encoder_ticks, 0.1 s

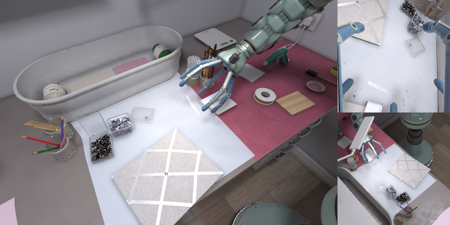R joints 61 29 1 13 56 22 -27, 507 -325 114, 62 45 -64, 40 -89 -24, 167, tips 0 -90 191, 86 -28 192, 53 73 192, -53 73 192, -86 -28 192. Torso joints 256. Camera 473 138 567, 19 -61 -77, -97 -25 -4
2747,2382,2056,2195,2690,2296,1737,167,0,-90,191,86,-28,192,53,73,192,-53,73,192,-86,-28,192,256

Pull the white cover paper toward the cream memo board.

2738,2390,2054,2181,2683,2298,1769,168,0,-91,192,86,-28,192,53,73,192,-53,73,192,-86,-28,192,256
